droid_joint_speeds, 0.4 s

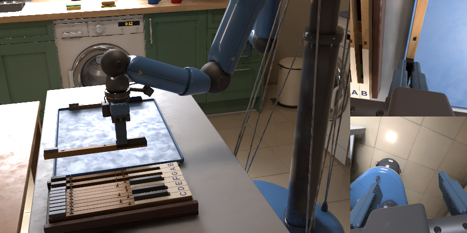R joints 65 -2 112 0 -110 -37, 221 -519 55, 0 0 -100, -48 -88 0, 94. L joints 44 17 96 0 -114 -13, 406 525 106, 0 0 -100, 50 -87 0, 10. Torso joints 665. Base. Camera -57 1472 658, 27 -86 -42, -96 -29 -2

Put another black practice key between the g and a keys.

[0.00, 0.00, 0.00, 0.00, 0.00, 0.00, 0.00, 0.47, 0.11, -0.17, 0.00, 0.06, -0.47, 1.00, 0.000, 0.000, 0.000, 0.000]
